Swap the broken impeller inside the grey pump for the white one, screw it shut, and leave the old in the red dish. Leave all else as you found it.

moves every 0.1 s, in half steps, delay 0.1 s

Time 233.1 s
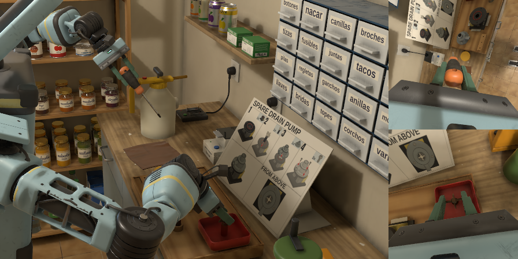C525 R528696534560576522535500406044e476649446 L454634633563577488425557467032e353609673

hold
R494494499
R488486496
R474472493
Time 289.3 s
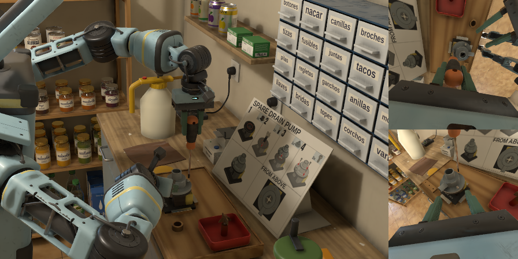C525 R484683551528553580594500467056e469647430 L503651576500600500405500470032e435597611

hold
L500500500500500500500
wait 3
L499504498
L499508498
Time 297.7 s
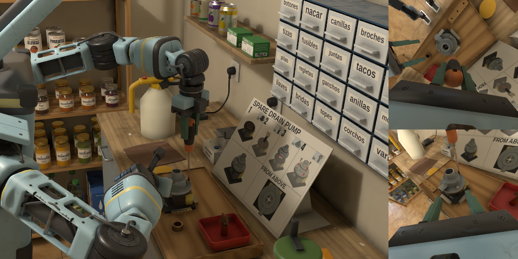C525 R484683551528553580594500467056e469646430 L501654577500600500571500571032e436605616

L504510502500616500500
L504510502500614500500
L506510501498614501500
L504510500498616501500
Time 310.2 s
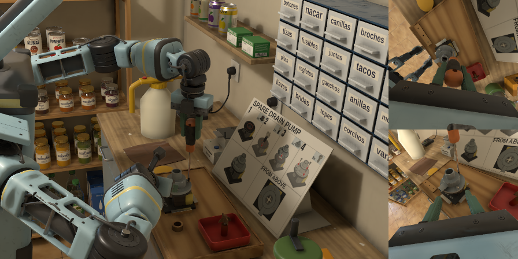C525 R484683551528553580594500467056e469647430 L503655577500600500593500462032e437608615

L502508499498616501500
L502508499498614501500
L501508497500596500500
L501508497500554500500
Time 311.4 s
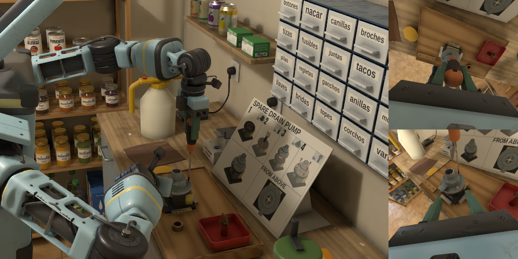C525 R484683551528553580594500467056e469647430 L503654577500600500553500415032e437608615

L498502504501386502500
L498500501500388500500
L497500499500388500500
L496500500500388500500
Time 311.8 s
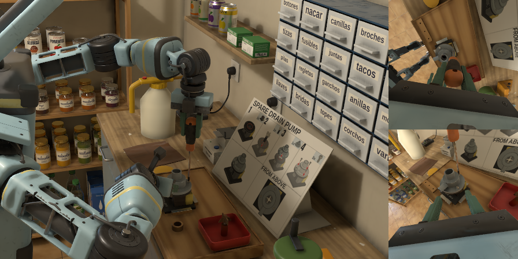C525 R484683551528553580594500467056e469647430 L502654578500600500599500485032e436607615

L496500500500388500500
L497500499500386500500
L498502497501386502500
L498500497501388502500
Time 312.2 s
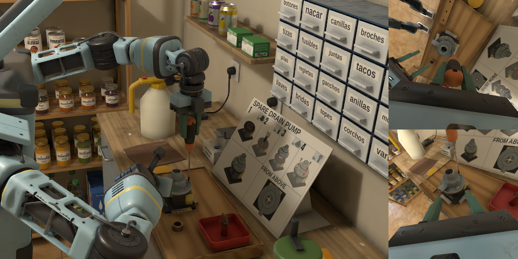C525 R484683551528553580594500467056e469647430 L502654578500600500576500565032e436605616

L498500497502388499500e498484497
L498500497502388499500
L498500497500386500500
L501500497500384500500
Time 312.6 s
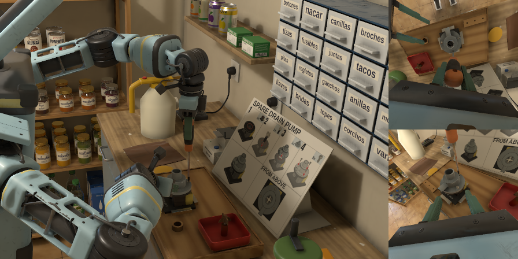C525 R484683551528553580594500467056e469646430 L501654577500600500501500600032e435603616

L502500496501382502500
L502500496501382502500
L502500496503382501500
L503500498502382499500
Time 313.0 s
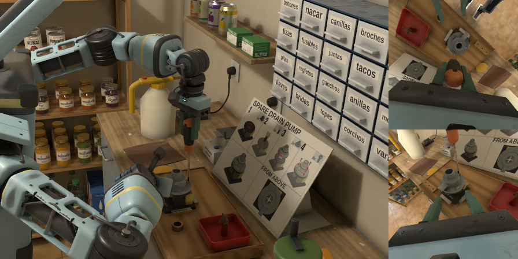C525 R484683551528553580594500467056e469647430 L502654576500600500423500564032e435601614

L503500498502382499500
L504500500500382500500
L503502501500404500500
L503508501500450500500
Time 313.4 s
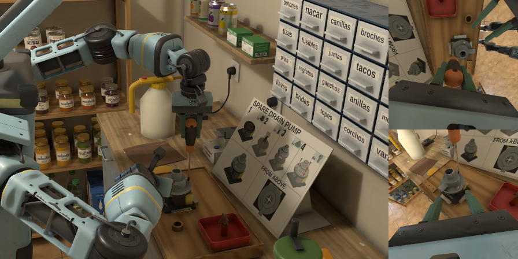C525 R484683551528553580594500467056e469647430 L502654575500600500400500491032e435599612

L500510500
L500510500
L500510500500500500500
hold
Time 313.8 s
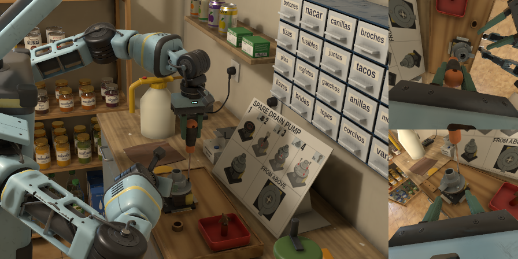C525 R484683551528553580594500467056e469646430 L503654575500600500405500469032e435599612

hold
L498508501500550500500
L496508500498602501500e500506507
L497508502498620501500
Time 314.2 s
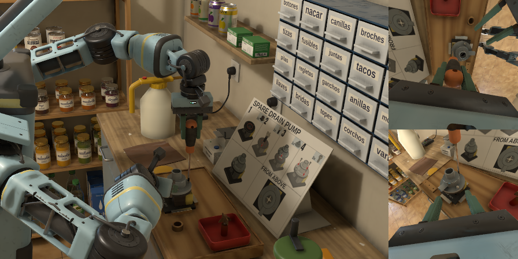C525 R484683551528553580594500467056e469647430 L502655575500600500400500493032e435599612

L497506502500620500500
L497506502500620500500
L498506504500620500500
L498506504498620501500
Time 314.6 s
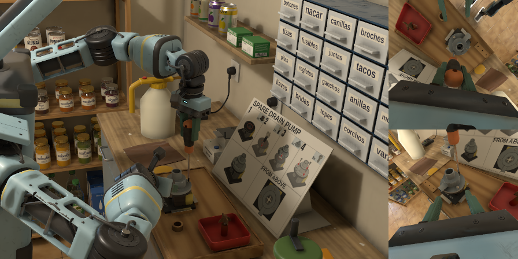C525 R484683551528553580594500467056e469646430 L502655576500600500433500574032e435601614

L499506506498620501500
L499506506500618500500
L500506504500614500500
L500506504498614501500
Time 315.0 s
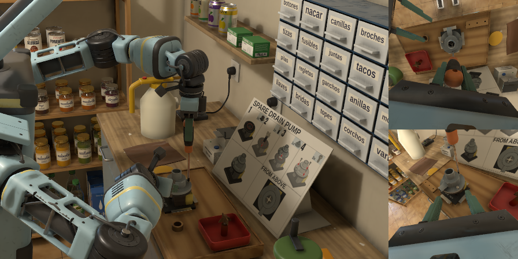C525 R484683551528553580594500467056e469646430 L501655577500600500514500599032e435603615

L503506505498616501500
L502506503498616501500
L502506503500614500500
L504506502500614500500
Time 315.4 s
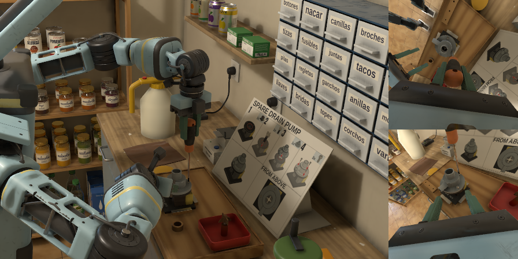C525 R484683551528553580594500467056e469646430 L502655577500600500584500554032e436606616

L504506502498614501500
L503506501500616500500e502504499
L503506501500616500500
L503506498500614500500
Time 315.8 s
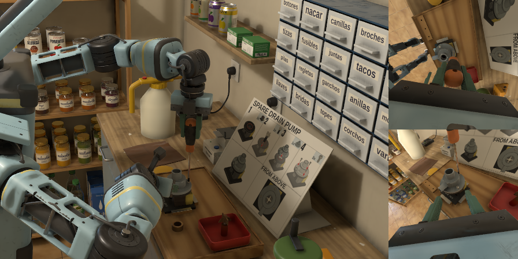C525 R484683551528553580594500467056e469646430 L502655578500600500596500472032e436607616

L503506498500614500500
L503506498498614501500
L502508499498614501500
L501508497500598500500
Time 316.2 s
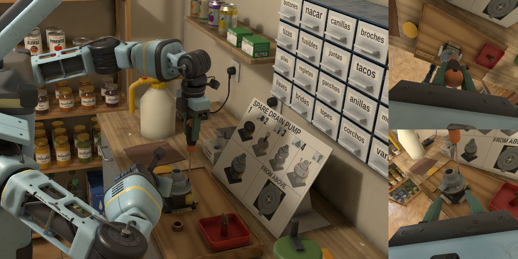C525 R484683551528553580594500467056e469646430 L503655577500600500542500409032e437609615

L499508498500554500500
hold
hold
L500500500
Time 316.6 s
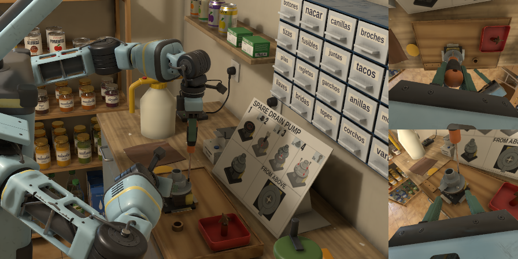C525 R484683551528553580594500467056e469646430 L503655577501600500510500400032e437609615

L500494500501494502500
L499494503501454502500
L499496503500410500500
L498498504500392500500
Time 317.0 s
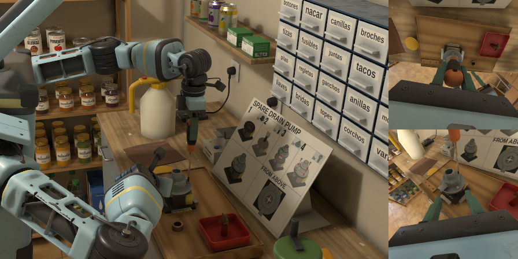C525 R484683551528553580594500467056e469647430 L503654577500600500533500406032e437609615

L497500502500388500500
L498500501500388500500e497488502
L498500501500386500500
L497498502500386500500
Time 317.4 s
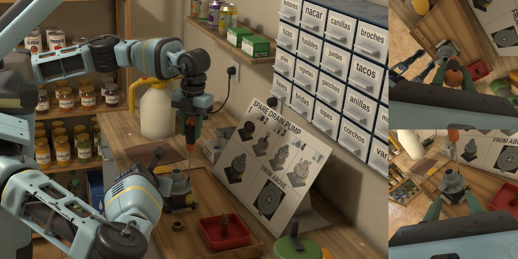C525 R484683551528553580594500467056e469646430 L503654577500600500593500462032e436607615

L497500502501386502500
L496500500501388502500
L496502498502388499500
L496500498502386499500
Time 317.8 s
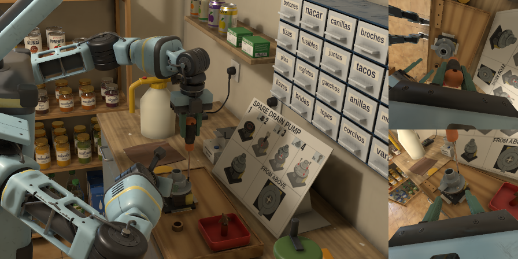C525 R484683551528553580594500467056e469646430 L502654578500600500589500545032e436606616

L498500497500386500500
L500500496500388500500
L500500496501388502500
L500500496501386502500
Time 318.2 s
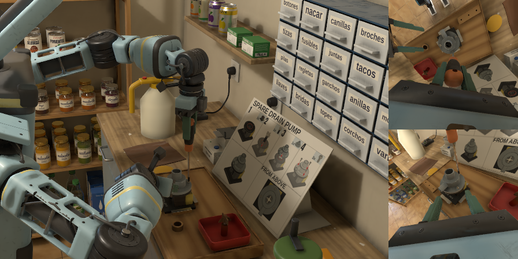C525 R484683551528553580594500467056e469646430 L501654577500600500524500597032e435604616

L501500497502384499500e498484494
L501500497502382499500
L501498497500382500500
L503500498501382502500
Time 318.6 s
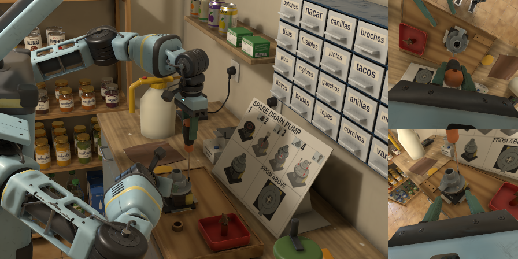C525 R484683551528553580594500467056e469647430 L501654576500600500441500581032e435601614

L503500498501382502500
L503500498502382499500
L504498500502382499500
L503502501500400500500
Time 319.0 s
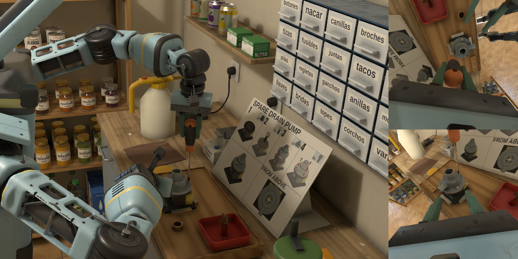C525 R484683551528553580594500467056e469647430 L502654576500600500400500504032e435599613

L503510501500446500500
L500512500
hold
hold
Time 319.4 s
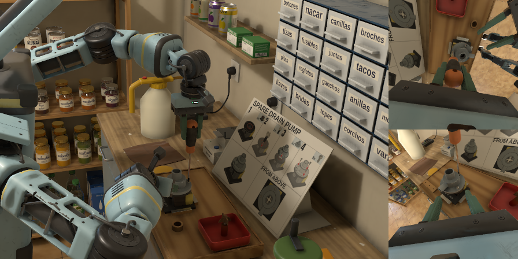C525 R484683551528553580594500467056e469646430 L503655576500600500405500469032e435599612

hold
hold
L500508500500534500500
L497508499500568500500
L497508499500582500500
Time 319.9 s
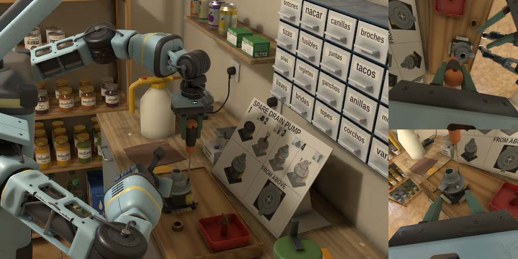C525 R484683551528553580594500467056e469647430 L503655575500600500402500478032e435599612

L497506502498584501500
L497506502498584501500
L497506502500584500500e499504506
L497506502500584500500
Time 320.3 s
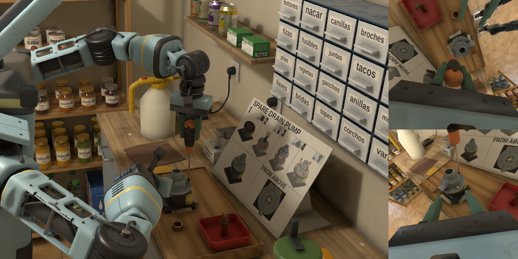C525 R484683551528553580594500467056e469647430 L502655576500600500408500538032e435601614

L498506501500584500500
L499506503500584500500
L499506503498582501500
L498506504498582501500
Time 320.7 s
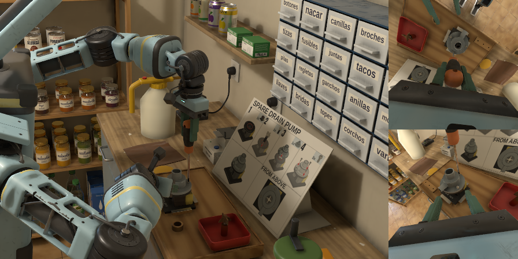C525 R484683551528553580594500467056e469646430 L501655576500600500447500585032e435602614

L498506504500584500500
L500506504500584500500
L500506504500584500500
L500506504500584500500
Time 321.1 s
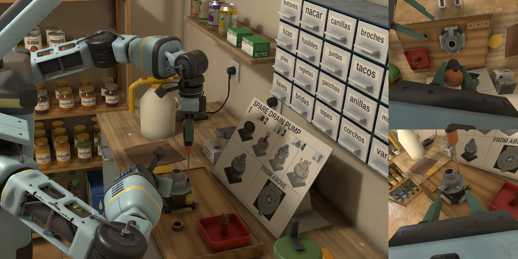C525 R484683551528553580594500467056e469646430 L501655576500600500498500600032e435604616

L502506503500584500500
L502506503500586500500
L502506503500582500500
L501506502500564500500
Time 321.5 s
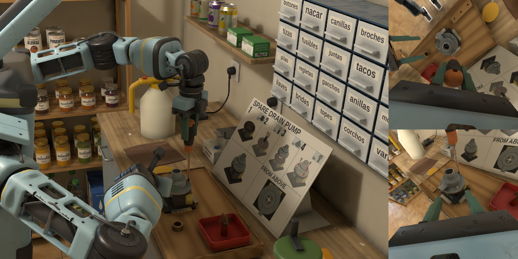C525 R484683551528553580594500467056e469646430 L501655577500600500555500583032e436605616

L500500500500494500500
hold
hold
hold
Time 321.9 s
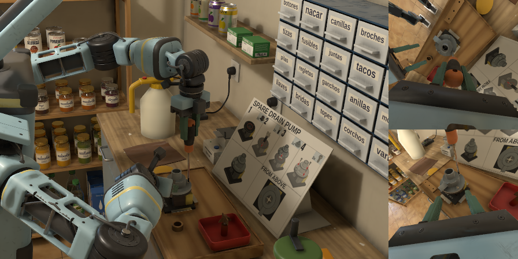C525 R484683551528553580594500467056e469646430 L501655577500600500570500571032e436606616

hold
L500496500
L502492499500496500500
L502488492500472500500
L504488483500444500500
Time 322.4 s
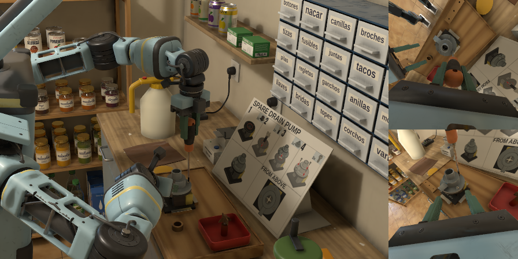C525 R484683551528553580594500467056e469646430 L502654577500600500569500572032e436605616

L507490474501420502500
L508492469501402502500
L507494467502394499500
L504496466502394499500
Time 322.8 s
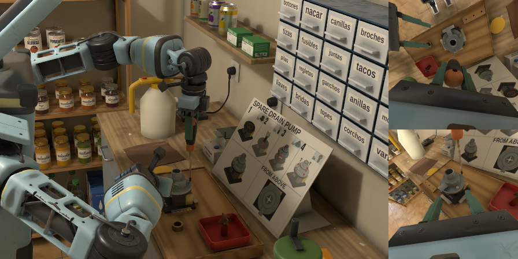C525 R484683551528553580594500467056e469646430 L503652572499600500519500598032e437604610

L497498469500394500500
L488498474500394500500
L481498481500396500500
L475500487501396502500
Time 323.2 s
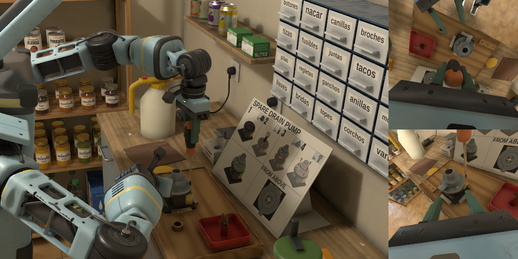C525 R484683551528553580594500467056e469646430 L502651565500600500443500582032e437601606

L474502493501398502500
L473502496501400502500e488474515
L477502498500416500500
L483502499500436500500
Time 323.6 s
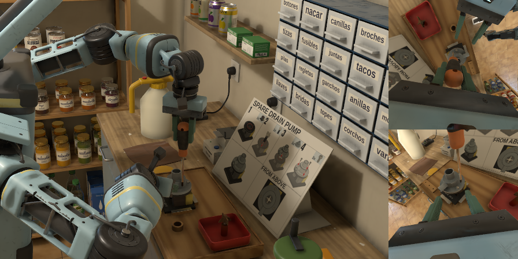C525 R484683551528553580594500467056e469646430 L498651563500600500404500528032e435597609

L490500499500462500500
hold
hold
hold
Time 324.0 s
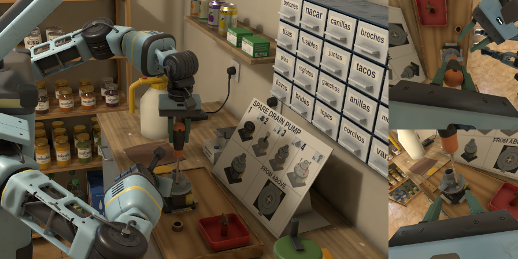C525 R484683551528553580594500467056e469646430 L495652563500600500401500487032e434595610

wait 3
L499502498
L498508497
L499514498
L500516500
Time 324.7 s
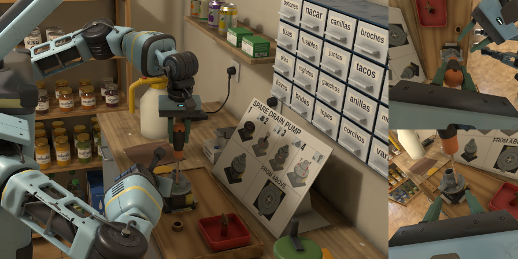C525 R484683551528553580594500467056e469646430 L494652563500600500401500488032e434595610

L500510500
hold
hold
L498506501500548500500
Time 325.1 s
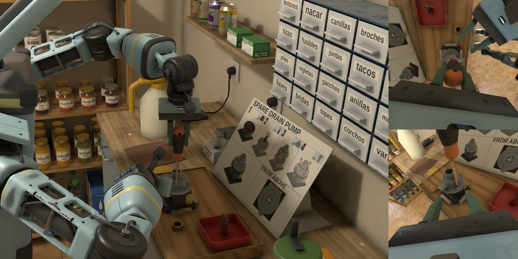C525 R484683551528553580594500467056e469646430 L494654563500600500401500488032e435596610

L497508499498598501500
L497508502498618501500
L497508502497620499500
L498508504497620499500
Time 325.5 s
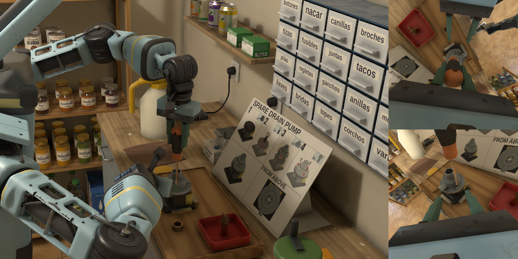C525 R484683551528553580594500467056e469647430 L494654563500600500416500554032e435598611

L498508504500620500500
L500508504499620498500
L500508504497618499500
L500508504498616501500
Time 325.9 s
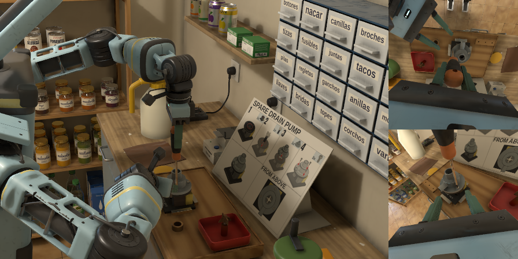C525 R484683551528553580594500467056e469647430 L493654564500600500489500599032e436602614

L502508503500616500500
L502508503499616498500
L503508505497614499500
L505508504497614499500e501508502
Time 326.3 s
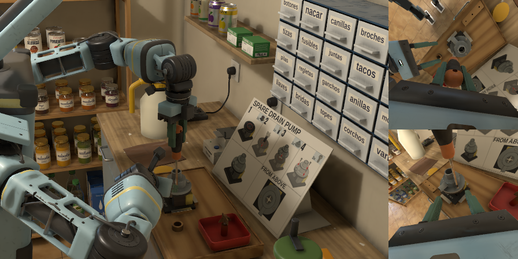C525 R484683551528553580594500467056e469647430 L493654564500600500561500580032e436605615

L506508501498614501500
L504508500499614498500
L504508500499614498500
L506508498497614499500
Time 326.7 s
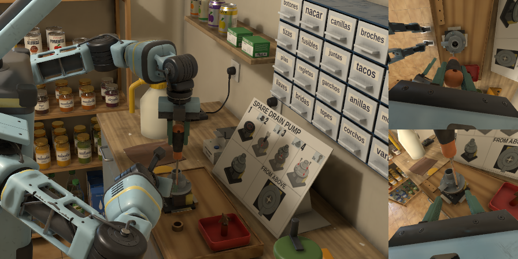C525 R484683551528553580594500467056e469646430 L494654565500600500600500496032e436606614

L506508498498614501500
L505508497499614498500
L502508496499614498500
L502508496497616499500
